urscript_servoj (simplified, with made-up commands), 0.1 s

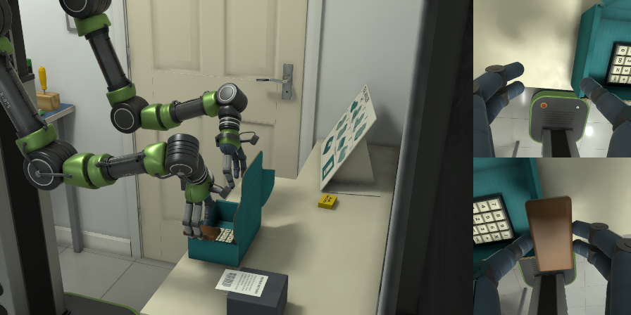R joints -3 18 90 40 -98 104, 585 -127 884, 5 -1 -100, -5 -100 0, 40, tips 0 -28 145, 12 28 146, -12 28 146. L joints 2 13 97 43 -98 97, 580 153 897, 17 -4 -98, 2 -100 4, 62, tips 0 40 145, 12 -39 147, -12 -39 146. Torso joints 645. Base. Camera 1027 -1195 1563, -29 88 -39, 95 32 1
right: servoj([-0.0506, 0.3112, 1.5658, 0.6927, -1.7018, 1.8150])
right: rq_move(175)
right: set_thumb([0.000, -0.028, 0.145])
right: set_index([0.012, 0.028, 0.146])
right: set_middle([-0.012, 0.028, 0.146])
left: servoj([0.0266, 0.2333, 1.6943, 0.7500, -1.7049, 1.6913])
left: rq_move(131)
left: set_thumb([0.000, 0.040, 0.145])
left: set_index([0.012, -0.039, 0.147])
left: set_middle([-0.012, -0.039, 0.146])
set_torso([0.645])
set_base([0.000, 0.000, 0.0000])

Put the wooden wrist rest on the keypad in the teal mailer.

right: servoj([-0.1845, 0.3390, 1.5236, 0.6816, -1.6326, 1.8855])
right: rq_move(204)
right: set_thumb([0.000, -0.019, 0.143])
right: set_index([0.012, 0.020, 0.145])
right: set_middle([-0.012, 0.019, 0.144])
left: servoj([0.0262, 0.2331, 1.6936, 0.7494, -1.7041, 1.6912])
left: rq_move(129)
set_base([0.000, 0.000, -0.0002])
